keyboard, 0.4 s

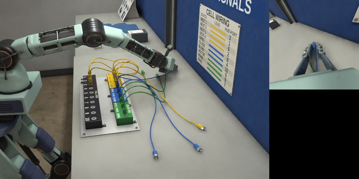R 194 666 1581, 41 49 77, 88 0 -47, 15. Base. Camera 687, -1 45 89, 100 3 0

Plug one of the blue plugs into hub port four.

> a3 r18 s2 x15
